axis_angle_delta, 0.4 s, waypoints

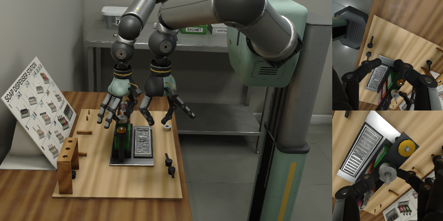R 509 72 170, 0 0 -100, 74 67 0, 27, tips 0 -23 144, 23 84 143, 0 22 146, -23 79 145. L 395 252 251, 0 0 -100, 94 33 0, 21, tips 0 20 145, 23 -102 129, 0 -19 147, -23 -103 129. Base. Camera 453 1257 764, -7 -90 -43, -100 5 6

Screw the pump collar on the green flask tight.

right position: 0.1 0.0 0.0; rotation: 0.00 -0.02 -1.00 15.5; gripper: 2.9; thumb: 0.0 -0.1 0.0; index: 0.0 -0.1 0.1; middle: 0.0 0.1 0.0; ring: 0.0 0.1 0.0
left position: 0.1 0.0 0.0; gripper: 2.2; thumb: 0.0 0.0 0.0; index: 0.0 0.0 0.0; middle: 0.0 0.0 0.0; ring: 0.0 0.0 0.0
base: 0.0 0.0 0.0
